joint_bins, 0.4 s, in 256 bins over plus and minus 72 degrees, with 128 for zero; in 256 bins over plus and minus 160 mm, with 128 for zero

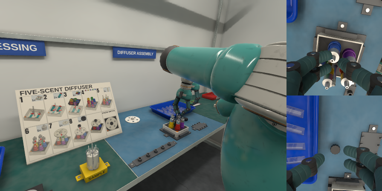R joints 87 70 -85 89 -82 76 28, 504 -321 131, 0 1 -100, -99 -13 0, 29, tips 0 -24 146, 12 22 147, -12 22 147. L joints 107 6 -92 61 -80 76 -98, 452 -141 116, 7 3 -100, -99 -11 -7, 8, tips 0 14 145, 12 -12 147, -12 -11 147. Torso joints 485. Base. Camera 2 522 436, 74 -61 -28, -63 -78 5

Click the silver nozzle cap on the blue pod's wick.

128 128 128 128 128 128 128 59 128 128 128 128 128 128 128 128 128 126 127 127 127 127 127 128 3 128 126 127 128 130 127 128 131 127 128 128 128 128
